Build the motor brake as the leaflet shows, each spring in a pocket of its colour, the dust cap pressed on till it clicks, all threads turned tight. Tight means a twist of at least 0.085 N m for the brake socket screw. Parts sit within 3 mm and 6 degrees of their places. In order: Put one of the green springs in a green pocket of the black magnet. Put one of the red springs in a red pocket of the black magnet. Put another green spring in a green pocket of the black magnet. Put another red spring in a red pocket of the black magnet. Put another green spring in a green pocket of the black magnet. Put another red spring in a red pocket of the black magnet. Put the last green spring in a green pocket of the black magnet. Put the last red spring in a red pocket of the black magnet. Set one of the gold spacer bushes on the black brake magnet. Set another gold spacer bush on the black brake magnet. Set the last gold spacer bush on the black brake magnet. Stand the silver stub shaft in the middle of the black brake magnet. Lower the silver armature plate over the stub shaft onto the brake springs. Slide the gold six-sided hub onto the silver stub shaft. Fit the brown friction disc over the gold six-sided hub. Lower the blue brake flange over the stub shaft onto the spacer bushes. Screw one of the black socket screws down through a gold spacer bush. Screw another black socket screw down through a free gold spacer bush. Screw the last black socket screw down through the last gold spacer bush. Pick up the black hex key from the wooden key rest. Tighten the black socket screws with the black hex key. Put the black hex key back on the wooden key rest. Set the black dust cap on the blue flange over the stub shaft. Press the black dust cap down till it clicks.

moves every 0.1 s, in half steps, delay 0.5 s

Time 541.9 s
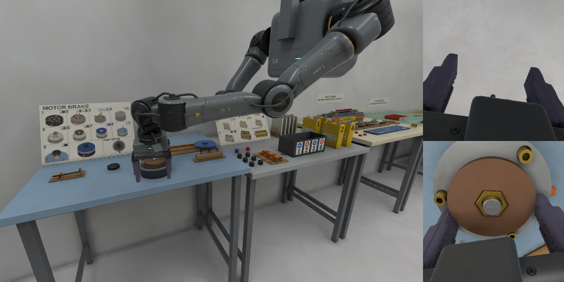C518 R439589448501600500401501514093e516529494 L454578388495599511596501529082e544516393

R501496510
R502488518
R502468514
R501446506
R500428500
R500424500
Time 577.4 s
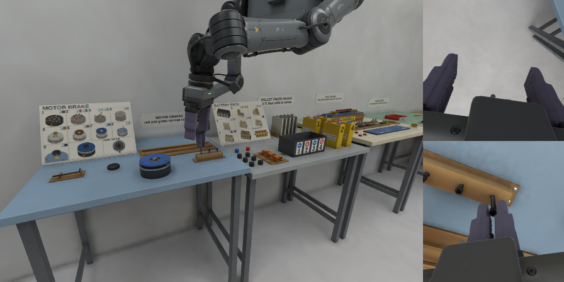C518 R486580478500600500444500417009e536508547 L490541384488599505532499595082e569471405

R430502425500522502500
R430502427500522500500
R430502425498522500500
R436504432498520502500
R445508441500518502500
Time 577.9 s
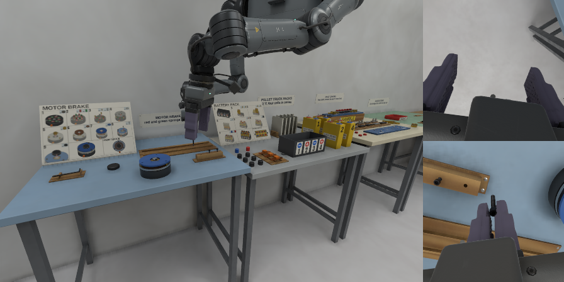C518 R474569464500600501433501425009e529510528 L490541384488599505532499595082e569471406

R463516459500512500500
R481522478500506500500
R495516493
R498506500
hold
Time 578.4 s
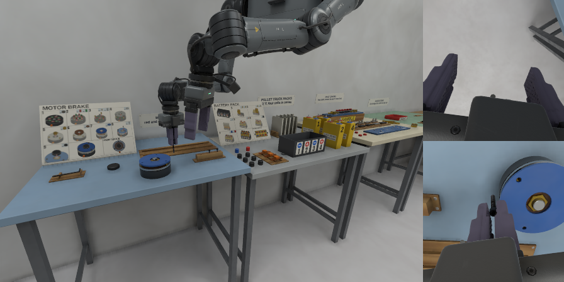C518 R455570444500600500420500441009e508507512 L490540384488599505532499595082e569471406

hold
hold
R502504500
R502508498
R502512498
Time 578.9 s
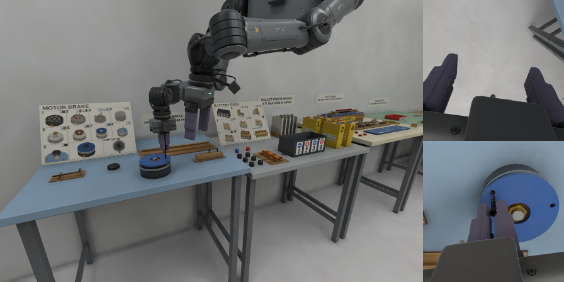C518 R451574440500600500417500444009e504505510 L490541384488599505532499595082e569471405

R500510500
R500510500
R498508500
R496504498
R496500498
hold
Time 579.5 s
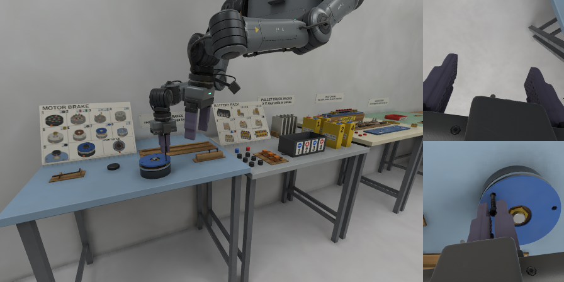C518 R452576440500600501417500444009e504505510 L490541384488599505532499595082e569471405

hold
hold
R498502500
R498502500498500502500
R496500498
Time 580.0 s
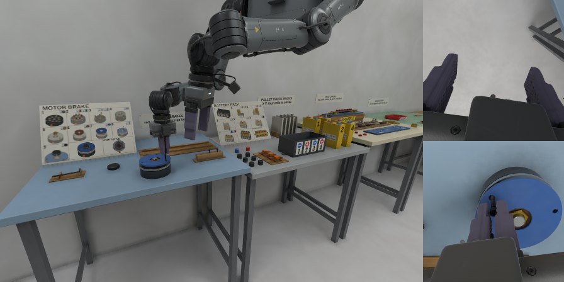C518 R451577440500600501417501444009e503505509 L490541384488599505532499595082e569471405

hold
hold
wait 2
R500500500
R502500502
R504502502
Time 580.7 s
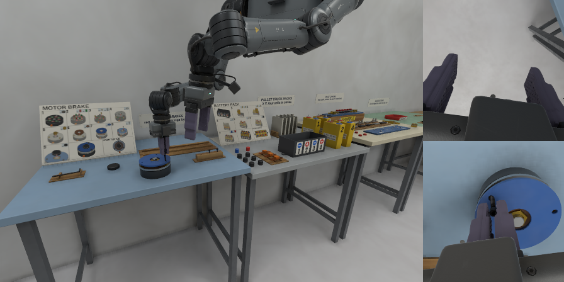C518 R451577439500600500417500444009e503505510 L490541384488599505532499595082e569471405

R502508500
R500510500
R500510500
R500510502
R500510500
R500512500
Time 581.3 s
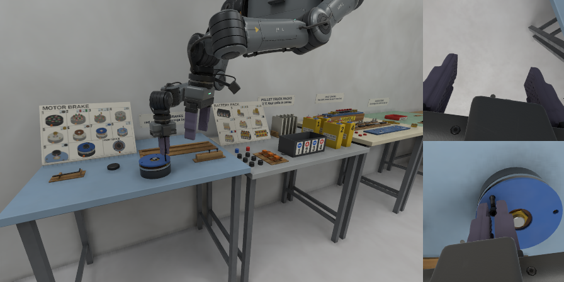C518 R451578439499600500417499444009e503505510 L490541384488599505532499595082e569471405

R500512502
R500510502
R500510500
R500512500
R500512500
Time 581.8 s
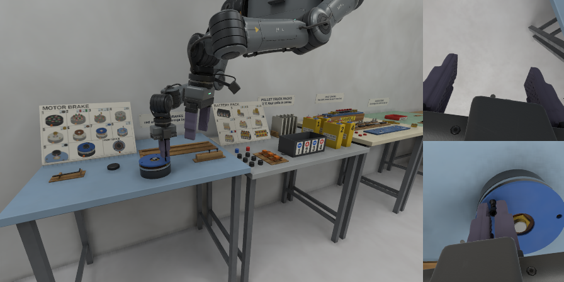C518 R451581439500600500417499444009e502504510 L490541384488599505532499595082e569471405

R500510500
R500506500
R500500500
hold
hold
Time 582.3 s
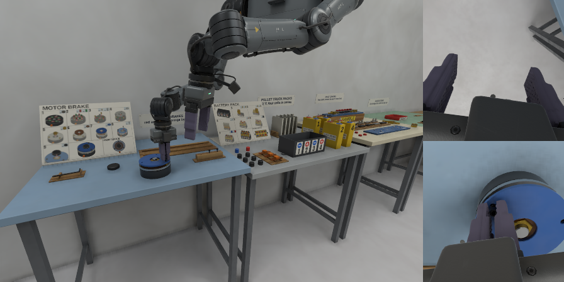C518 R451584440500600500417499444009e501504510 L490541384488599505532499595082e569471405

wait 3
R498500500500548500504
R498500500500598500500
R498500498500614500500
R498500498500614500500
R498500498498614500500
R496500498498614502500
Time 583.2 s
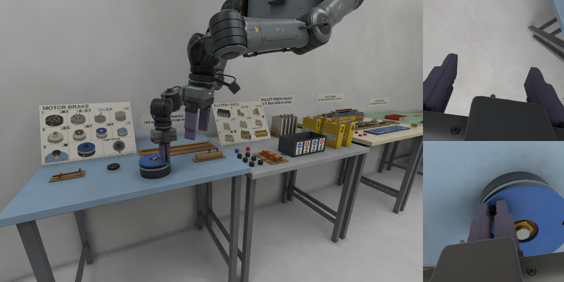C518 R451585440500600500414500448009e502504509 L490541384488599505532499595082e569471405

R496500498500614502500
R494500497500614500500
R494500499498616500500
R494500499498616502500
R496500502500614502500
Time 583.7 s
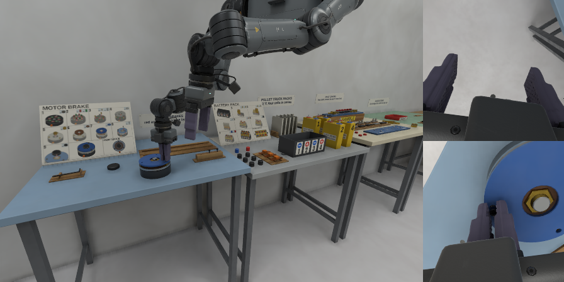C518 R452585440500600500414500551009e509505505 L490541384489599505532499595082e569471405

R496500502500614500500
R496500502500616500500
R496500502500614502500
R496498502502614502500
R498498502500614500500
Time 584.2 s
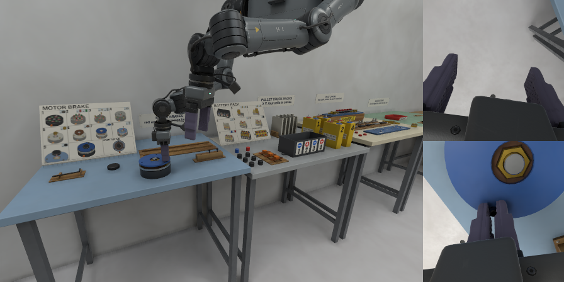C518 R452585440500600500505500600009e513502496 L490541384489599505532499595082e569471405

R498498502500612500500e499484478
R498498502500612500500e497496494
R498498502500612500500e498498498
R498498502502612500500e498500500
R498498502502612500500e498502502
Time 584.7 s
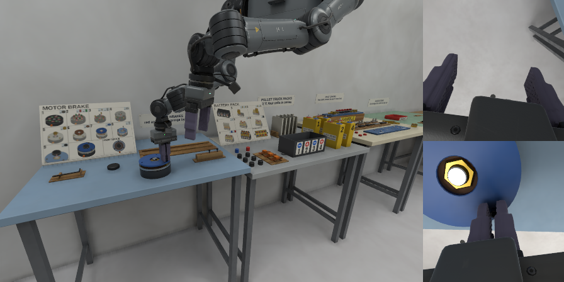C518 R451585440500600500591500541009e514495482 L490541384489599505532499595082e569471405

R496498502502614502500e500500502
R496498502502614502500e500498500
R496498502500606500510e498500500
R496498502500564500508
R496498502502520502500
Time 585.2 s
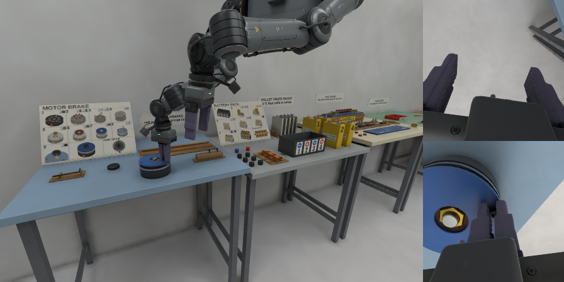C518 R452585440501600500579499438009e513494482 L490541384489599505532499595082e569471405

R496498502502502502500
R500500500
hold
R502500498500492500500
R500500500500454500500e500514520
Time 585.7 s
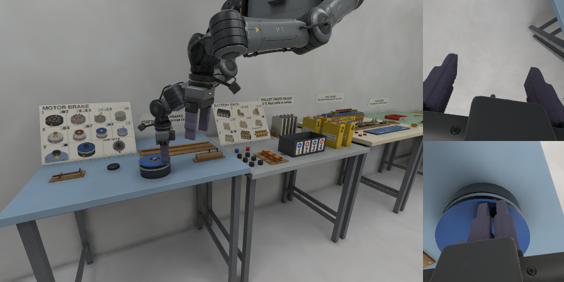C518 R451585440501600500507500400011e513494481 L490541384489599505532499595082e569471405

R498500500500412500500
R500502502500396498500
R500500500498394498500e497526546
R500500500498394500500
R502500502500392500500
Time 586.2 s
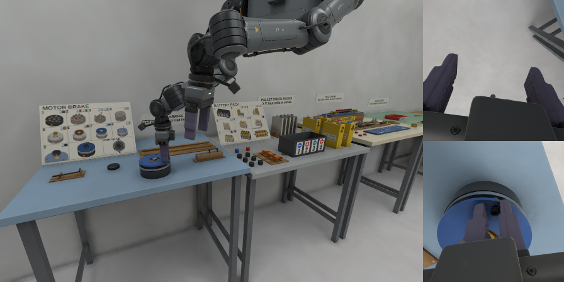C518 R451585439500600500514500401017e513495483 L490540384488599505532499595082e569471405

R500500498498392500500
R498500498498394498500
R500500502500394498500
R500498500498394500500
R502500500498394500500
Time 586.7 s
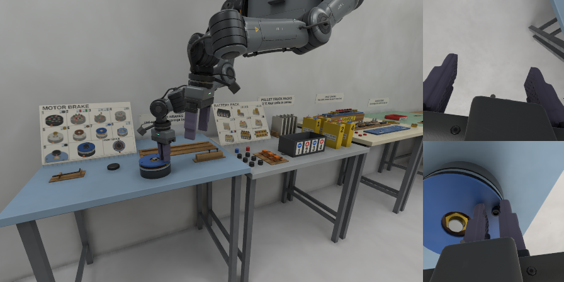C518 R451585440500600501591500458017e512501494 L490541384488599505532499595082e569471406

R500500500498394500500
R498500500500394498500
R500500500500394498500e473500521
R498498500498394500500
R500500502498394500500
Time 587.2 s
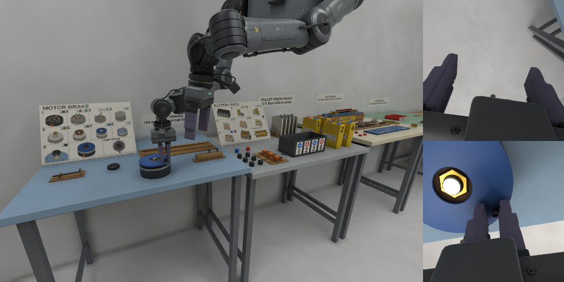C518 R451585440500600500582500557017e509505503 L490541384488599505532499595082e569471405

R500500498500396498500
R500500498500394498500
R500500500498394498500
R500500500498394498500
R500500500500394500500
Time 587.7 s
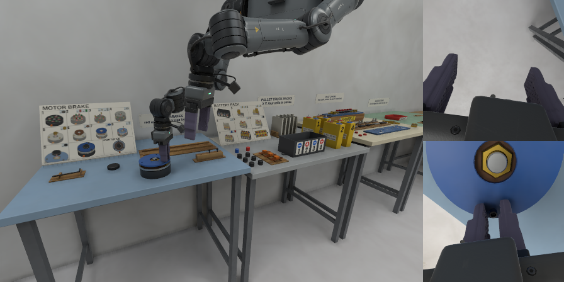C518 R451585440500600500493500600017e503505509 L490541384488599505532499595082e569471405

R500498500500394500500
R500500500500394498500
R498500500500394498500
R500498500500394500500
R500500500500402498500
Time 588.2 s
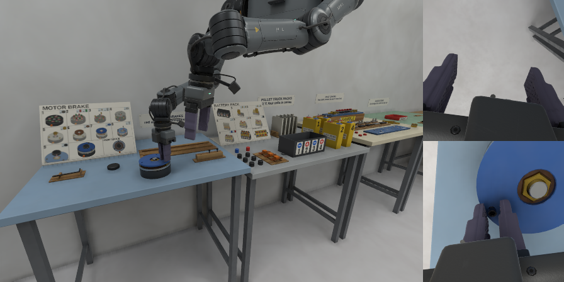C518 R451585440500600500411500545017e493501510 L490541384488599505532499595082e569471406

R500500502500440498500
hold
R502500500500498500500
hold
R500500498
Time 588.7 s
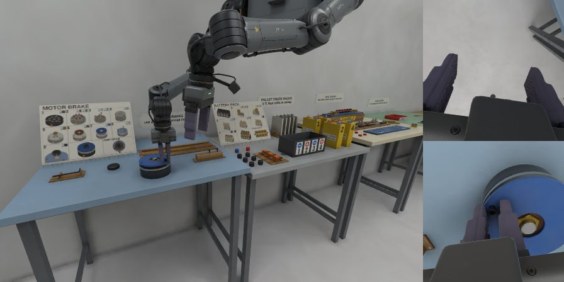C518 R451585440500600500415500447017e482495509 L490541384488599505532499595082e569471405

R500502498
R502502496500500500490
hold
hold
hold
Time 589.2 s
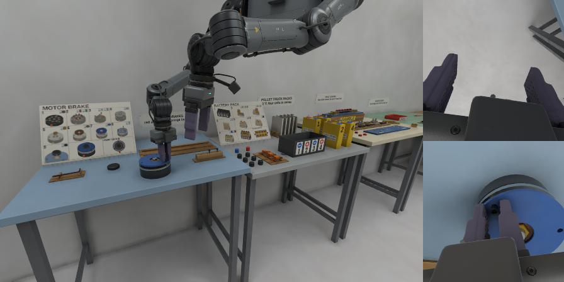C518 R451584440500600500426500433017e481494509 L490541384488599505532499595082e569471405

hold
hold
R500500500500508500500
R500500500500546500500
R500500500500586500500
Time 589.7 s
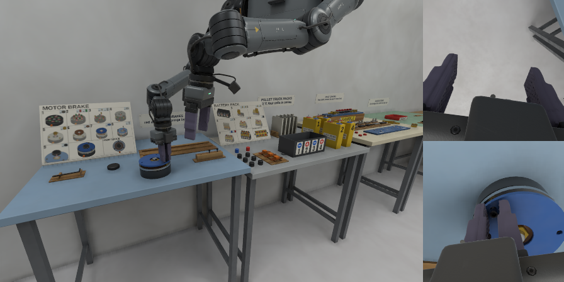C518 R452585439500600501426501433009e481494508 L490541384488599505532499595082e569471405

R500500500500604500500
R500500500500608500500
R500500500500608500500
R500500500500606500500
R500500500500606500500
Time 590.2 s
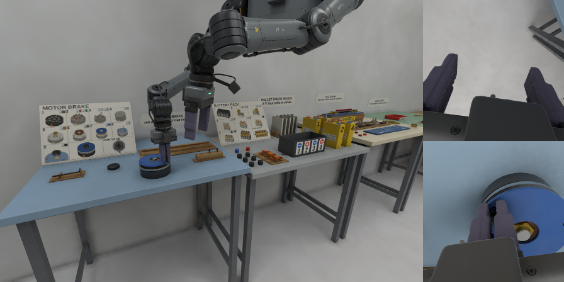C518 R451585439500600500408501462009e484496509 L490541384489599505532499595082e569471405

R500500500500608500500
R502500500500608500500
R502500498500606500500
R502500498500606500500
R502500498500606500500
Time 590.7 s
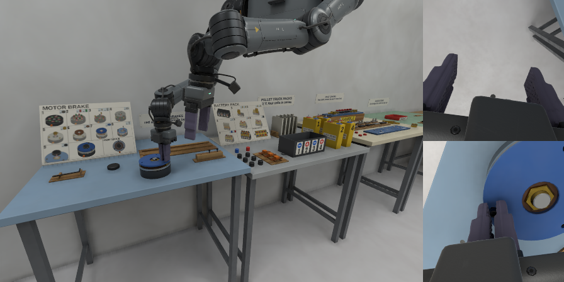C518 R451585439500600500420500560009e496502510 L490541384489599505532499595082e569471405

R502500498500606500500
R502500498500608500500
R502500498500606500500
R502500498500606500500
R500500498500606500500
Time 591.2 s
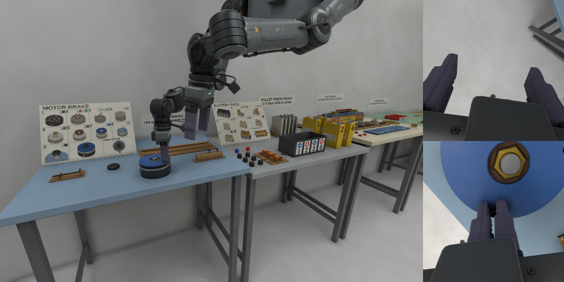C518 R451585440500600500511500599009e505505508 L490541384488599505532499595082e569471406

R500500496500606500500e511492473
R500500496500606502500
R500500496500606502500
R500500496498608500500
R500500498498608500500
